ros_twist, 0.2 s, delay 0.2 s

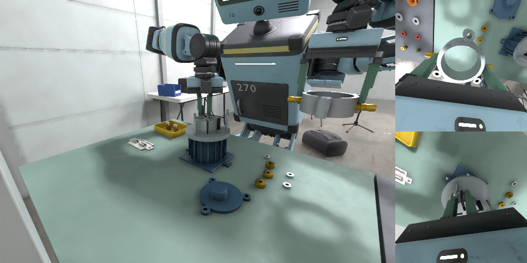R 450 -34 145, 0 0 -100, -71 71 0, 18. L 418 294 243, 1 0 -100, 1 -100 0, 104. Base. Camera 915 335 311, -71 -61 -36, -65 76 -1

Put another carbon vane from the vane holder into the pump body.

right_twist: {linear: {x: -0.007, y: -0.104, z: 0.124}, angular: {x: -0.02, y: 0.05, z: -0.20}}
right_gripper: {position: 0.018}
left_twist: {linear: {x: 0.011, y: -0.070, z: -0.003}, angular: {x: 0.00, y: 0.00, z: 0.00}}
left_gripper: {position: 0.090}
cmd_vel: {linear: {x: 0.000, y: 0.000}, angular: {z: 0.00}}
